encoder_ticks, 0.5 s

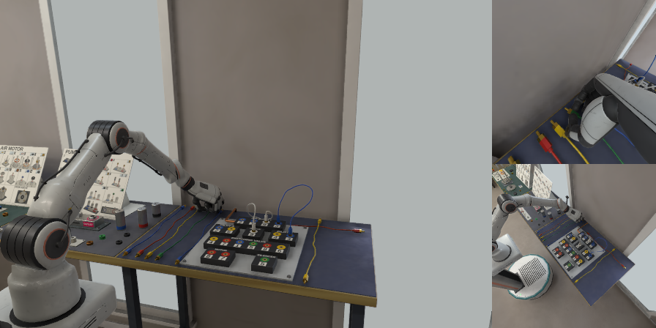R joints 1 50 76 132 -39 -55, 866 -107 849, 32 9 -94, 39 -92 5, 0, tips 25 50 154, 26 80 156, 9 62 103, -14 58 91, -30 55 83. Torso joints 500. Base. Camera -541 -717 1477, 92 28 -26, 29 -96 -2
2064,2612,2913,3553,1604,1427,0,25,50,154,26,80,156,9,62,103,-14,58,91,-30,55,83,500,0,0,2048

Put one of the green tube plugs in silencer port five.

2064,2584,2933,3567,1587,1410,0,25,56,152,27,73,153,9,62,99,-14,58,88,-30,57,80,500,0,0,2048
